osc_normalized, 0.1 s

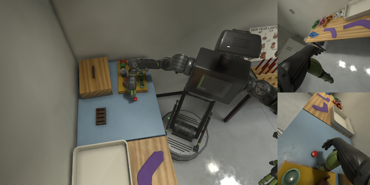R 127 -489 90, -1 0 -100, 95 31 -1, 60, tips 15 9 124, 23 84 125, 6 84 125, -10 40 66, -22 39 60. L 434 337 344, -1 1 -100, -96 29 1, 96, tips 15 12 123, 21 -106 124, 4 -106 125, -13 -107 122, -28 -104 102. Base. Camera 800 -146 1236, -50 -22 -84, -41 91 0

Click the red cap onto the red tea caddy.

[0.020, 0.025, -0.087, 0.000, 0.005, 0.004, -0.25, 0.000, 0.000, 0.000, 0.000, 0.000, 0.000, 0.000, 0.000, 0.000, 0.000, 0.000, 0.000, 0.000, 0.000, 0.000, 0.002, 0.001, -0.001, 0.000, 0.000, 0.000, -1.00, 0.000, 0.000, 0.000, 0.000, 0.000, 0.000, 0.000, 0.000, 0.000, 0.000, 0.000, 0.000, 0.000, 0.000, 0.000, 0.000, 0.000, 0.000]
